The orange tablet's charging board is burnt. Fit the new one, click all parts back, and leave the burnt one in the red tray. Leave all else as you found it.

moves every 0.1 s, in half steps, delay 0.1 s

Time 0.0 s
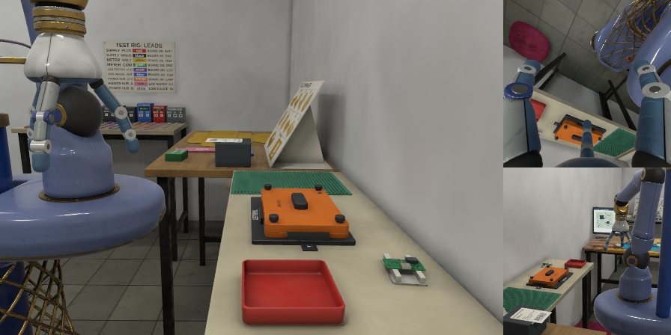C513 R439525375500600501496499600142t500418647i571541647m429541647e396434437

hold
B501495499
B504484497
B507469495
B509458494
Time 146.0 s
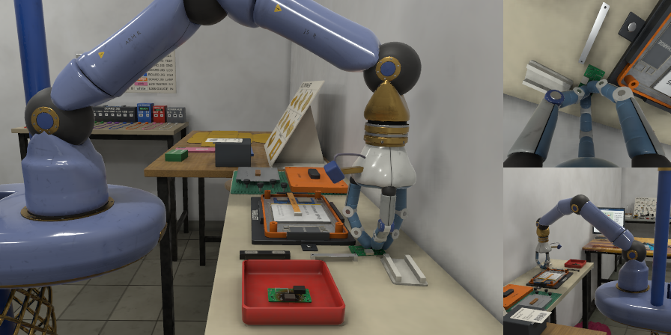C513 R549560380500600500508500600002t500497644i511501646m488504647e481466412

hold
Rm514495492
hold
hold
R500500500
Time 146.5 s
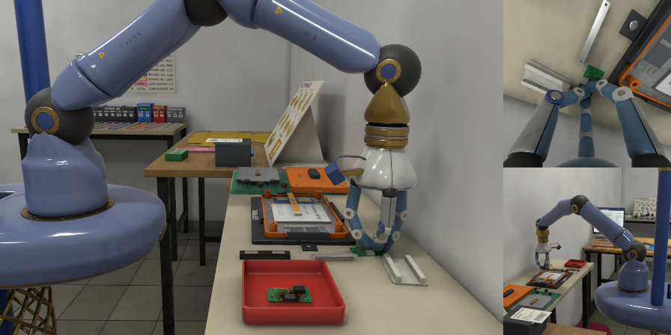C513 R549560380500600500508500600002t500497644i511501646m488504648e481466412

R500498500i488497495
Rt500499499i492499496m510497494
Rt500491501i499503499m503502497
Rt500486502i504506501m497505499
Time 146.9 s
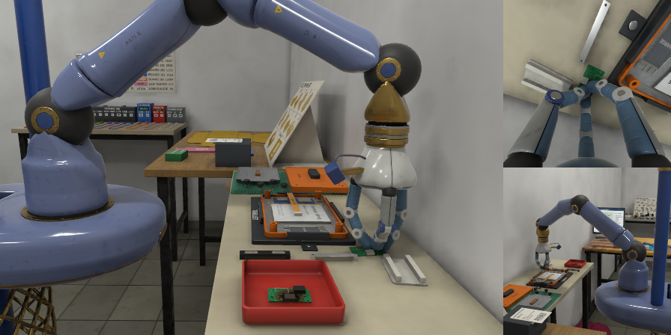C513 R549560380500600500508500600002t500497644i511501646m488504647e481466412

Ri505507502
Ri505508502m497504500
Rt500497501i503506502m498503500
Ri501502500m499501500
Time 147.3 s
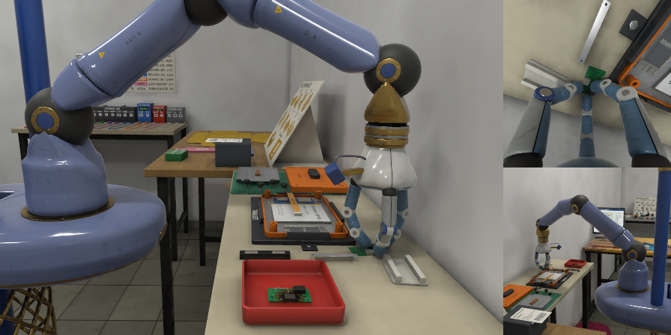C513 R549560380500600500508500600019t500483646i516508647m485509647e481466412

Ri499500500
Ri499499500
hold
R500496500
R500490500500498500500
R499482504500494500500
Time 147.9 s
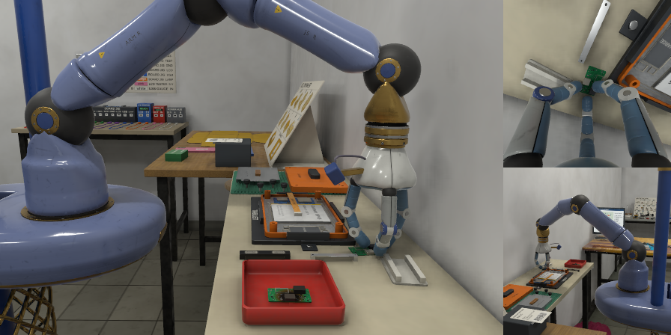C513 R549560380500600500508500600020t500482647i515509647m484509647e481465412

R499484510500488500500
R499492515500484500500
R501498509500488500500
R501498503
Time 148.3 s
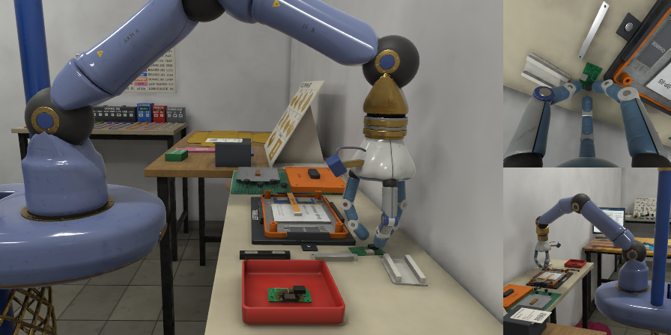C513 R549557382500600500500500600020t500482647i515509647m484509647e480464413

R500498500
hold
hold
R498504506502490501500
R497510510502482501500
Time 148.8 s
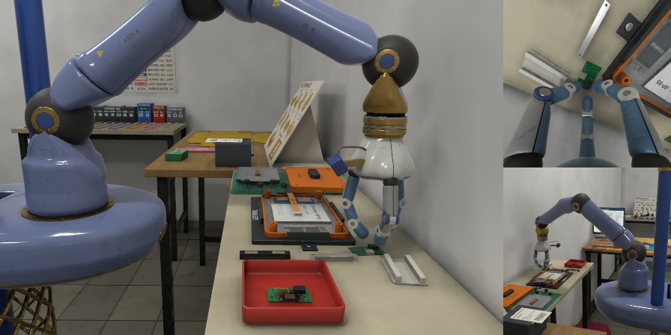C513 R549557382500600500497500600020t500482647i515509647m484509647e480464412

R498516506500486500500
R499518502e506508508
R500512500
hold
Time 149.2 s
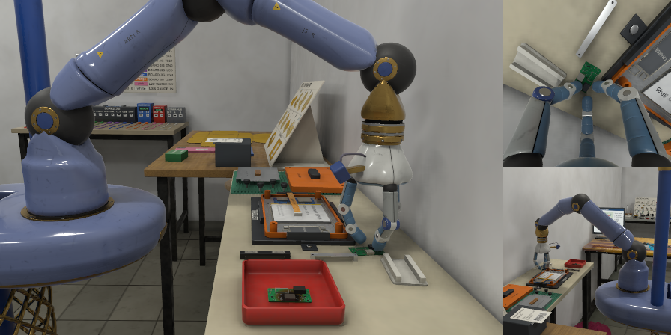C513 R548560383500600500489500599019t500482647i514509647m484509647e480465413

Ri501500500
Rt500503500i498498500m502498500
Rt500505500i496497500m504497500
Rt500505500
Rt500505500i496497500m505497500
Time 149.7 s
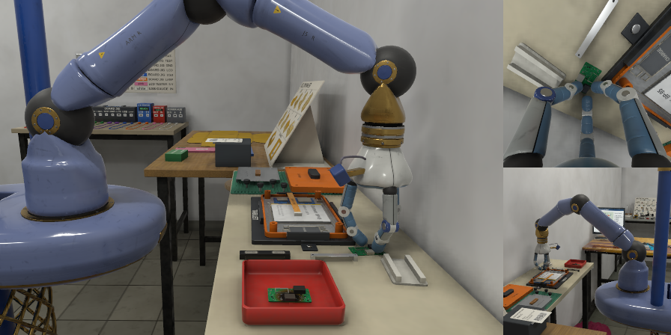C513 R548561383500600500489500599014t500485647i512507647m486508647e480465413

Rt500500499i500500499m505498500
Rt500500499i500500499m505497500
Rt500503499i497498499m502499499
Rt500507498i493496497m504497497
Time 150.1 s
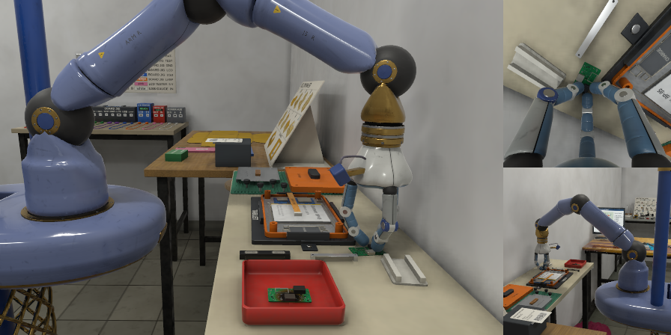C513 R548560383500600500489500599010t500486647i511507646m491506647e480465413

Rt500508498i492495497m504497497
Rt500507497m505496496
Ri496496497m504496497
Ri494495496m505496497
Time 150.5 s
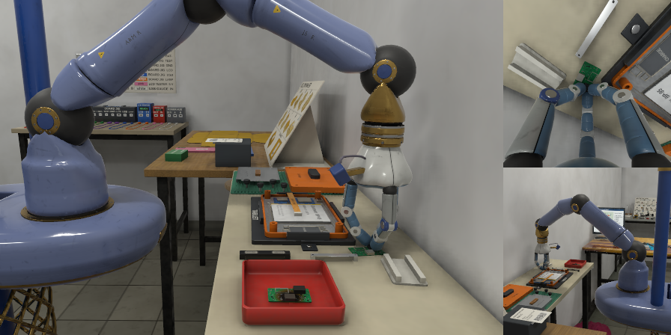C513 R548560383500600500489500599003t500490646i508506646m493504645e480465413

Rt500504498i493495496m506496497
R500500500t500505498i492494495m507496496
R500490500t500506497i491494494m508495495
R497474501i490493494m509495495
R487458506500502500500t500506497i491494494m508496495
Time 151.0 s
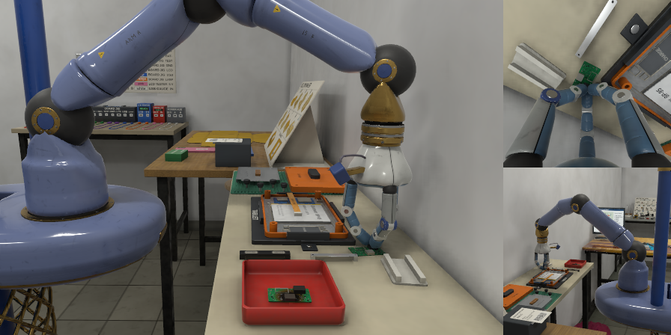C513 R548560383500600500489500599001t500492645i508505646m493504645e480465413

R474452515500504500500i491494495
R460466525500508500500
R448484529499510502500i490494494
R443496534499512502500i491494495
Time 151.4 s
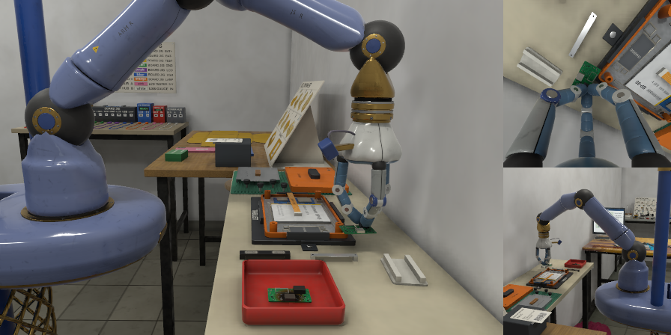C513 R542551387501600500493500600001t500491645i507505646m493503645e472456417

R443498534500512500500t500507496i490494493m509495494
R443500534500510500500t500508495i488493492m511494493
R445504532501510503500t500509495i487492491m512494492
R463514524
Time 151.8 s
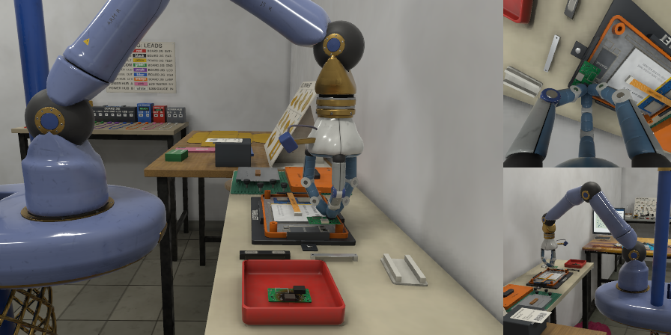C513 R530551394501600500501500600001t500491645i507505646m493503645e462448420

R482522511499504502500
R495518503t500508496i489493493m510495494
Rt500506497i491495494m508496495
hold
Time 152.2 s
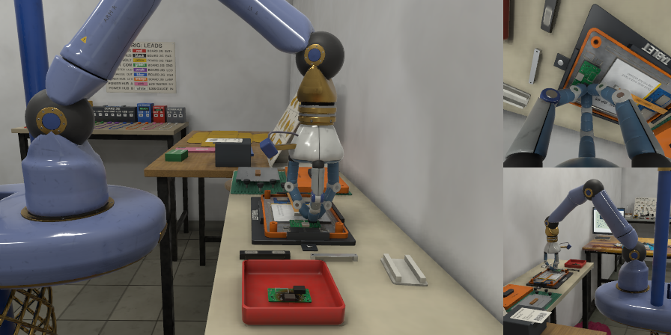C513 R526555396500600500504500600001t500491645i507505646m493503645e462448421

Rm508496496
hold
hold
hold
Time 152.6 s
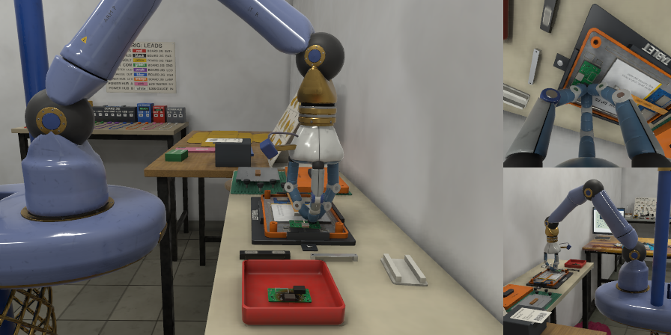C513 R526555396500600500504500600001t500491645i507505646m493503645e462448421

R499502502498496499500
R501506503494492498500
R501508503
R499510502
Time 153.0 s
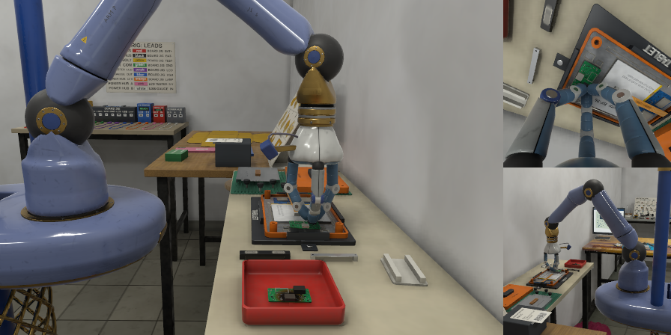C513 R526556397501600497501503600001t500491645i507505646m493503645e462448422

R500512500
R500512500
R500512500
R500514500t500507497i490493494m509495494
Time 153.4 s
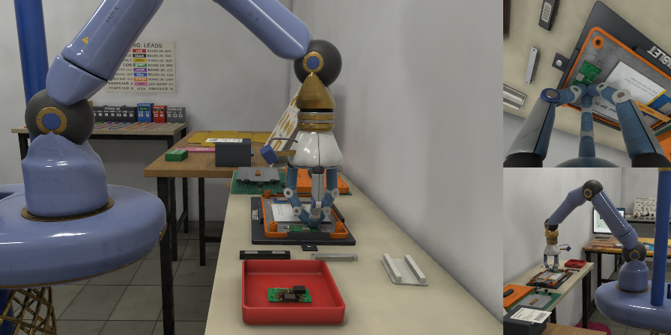C513 R526557397501600497501503600001t500491645i507505646m493503645e463449422

R500518500t500508496i488493493m511495493
R500520500t500509495i487492492m512494492e510508508
R500520500
hold
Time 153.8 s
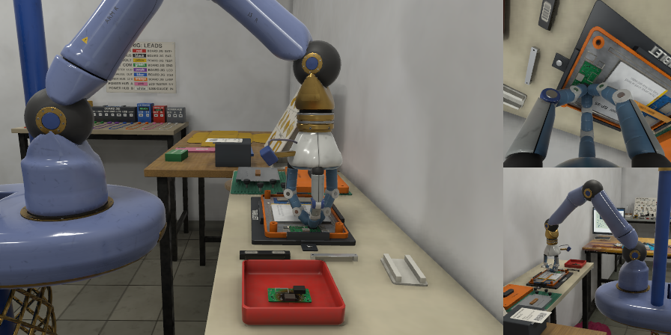C513 R526557397501600497501503600001t500492645i507505645m493504645e463449423

hold
R500512500
R500504500
R500500500
R500498500
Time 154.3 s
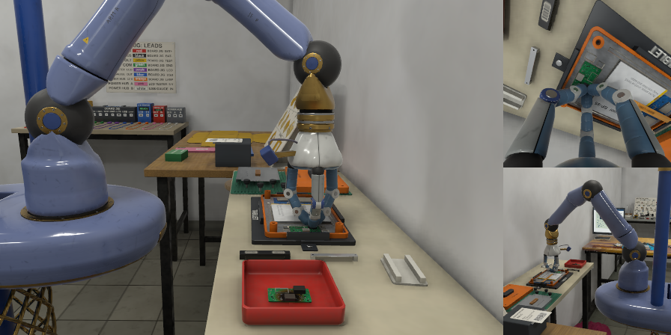C513 R526557397501600497501503600001t500491645i507505646m493503645e463449423

Rt500505497i492495494m507496495
Rt500497500i501500498m499501499
Rt500492502i507503501m493505502
Rt500491502i508504501m491506502
Rt500492502m493505502
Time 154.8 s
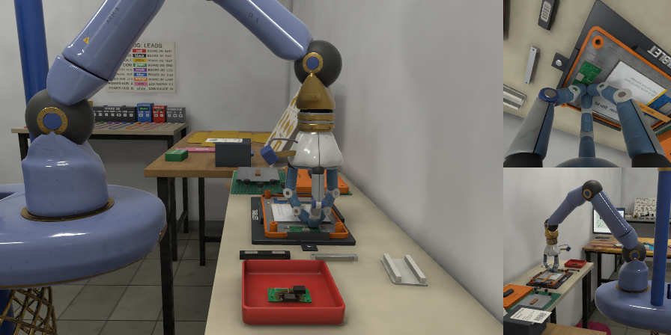C513 R526557397501600497501503600008t500487646i510506645m490505645e463449423

Rt500497500
hold
hold
hold
R498486499
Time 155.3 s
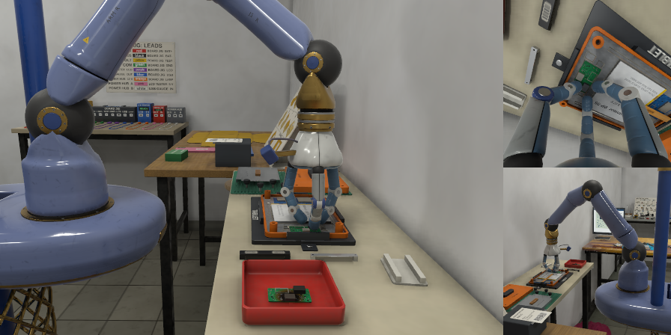C513 R526557397501600497501503600020t500482646i515509646m485509646e463449423

R495472496
R476468475
R453474451502498501500
R436484431
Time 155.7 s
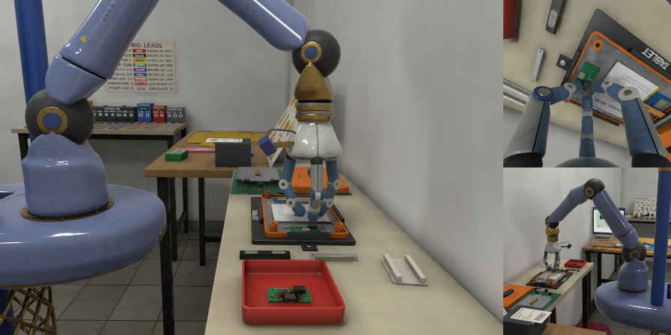C513 R523552393501600497501503600020t500482646i515509646m485509646e458445420

R430494424504498501500
R429506426503498503500
R436514433503498503500
R461524460
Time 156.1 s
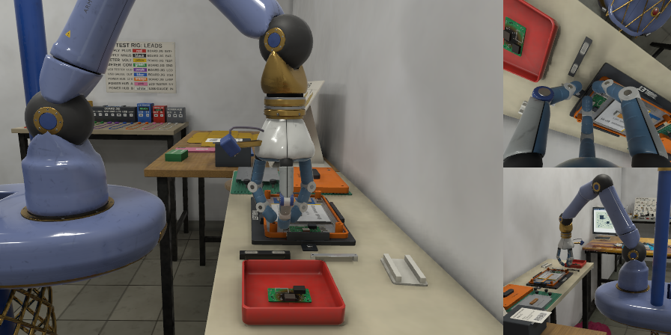C513 R509552379500600500499500600020t500482646i515509646m485509646e452442413

R484528484
R499520497
hold
hold
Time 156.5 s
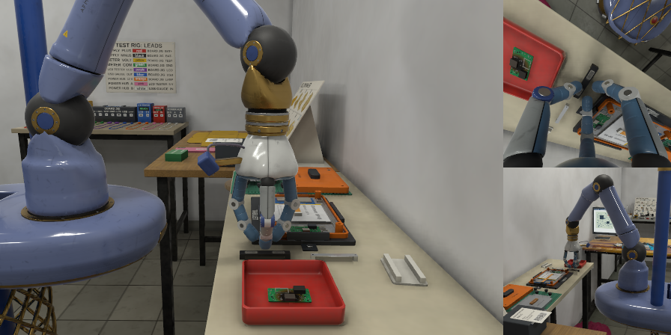C513 R505556375500600500499500600020t500482646i515509646m485509646e454443412

hold
hold
R500508500
R500516500
R500520500500498500500
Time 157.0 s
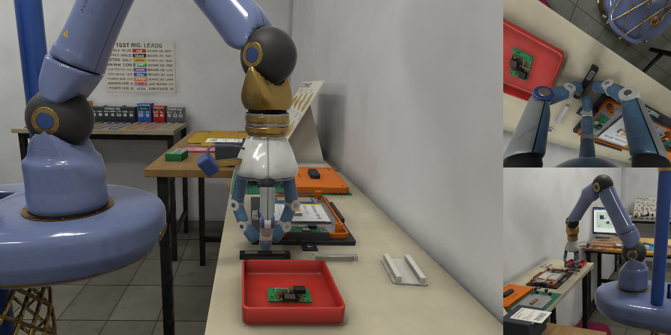C513 R505557375500600500499500600020t500482646i515509646m485509646e455443412

R499516502
hold
R500502500
hold
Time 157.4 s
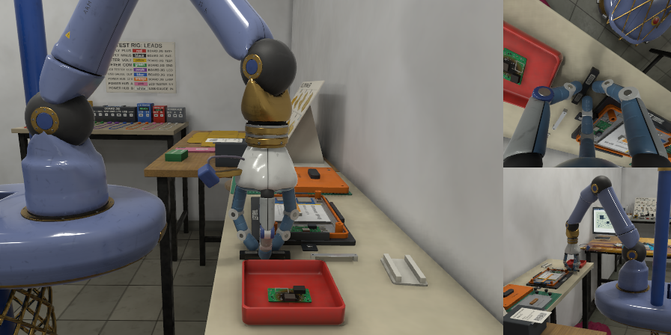C513 R505560375500600500498500600020t500482646i515509646m485509646e456444411

Rt500504500i496498500m504497500
hold
Rt500504500
Rt500499500i496498500m505497500
Ri496497500
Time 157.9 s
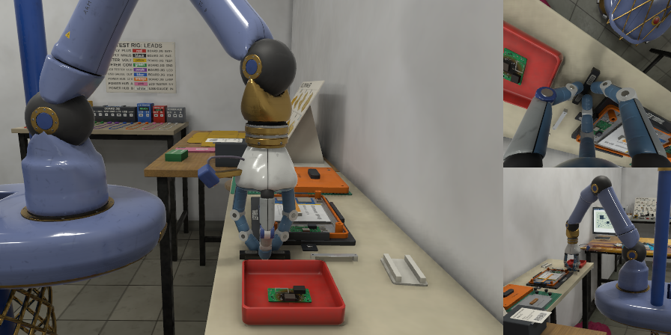C513 R505560375500600500498500600014t500485647i512508647m488507647e456444411

Ri496497500m505497500
Ri495497500m506496499
Ri495497500m506496499
Ri495497500
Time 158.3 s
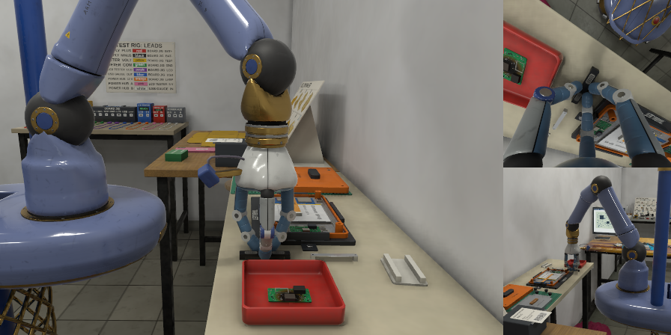C513 R505560375500600500498500600010t500483647i509506647m491506648e456444411

Rt500503499i497498498m504497498
Rt500507497i493496494m508495494
hold
Rt500507497i493496495m508495495
Rt500506498
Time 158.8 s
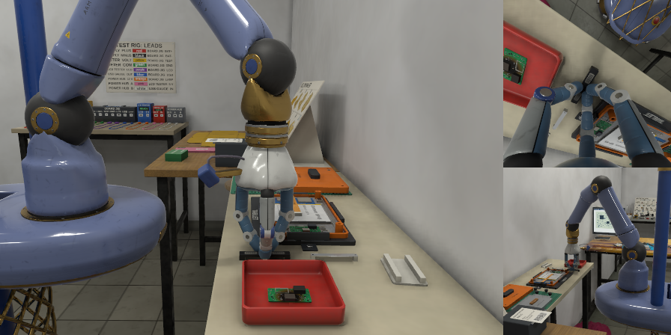C513 R505560375500600500498500600003t500486645i506503646m494503646e456444411

Rt500505499i492496496m509495495
Rt500505498i491495495m510495494
Rt500506497i489494494m511494493
R500496500
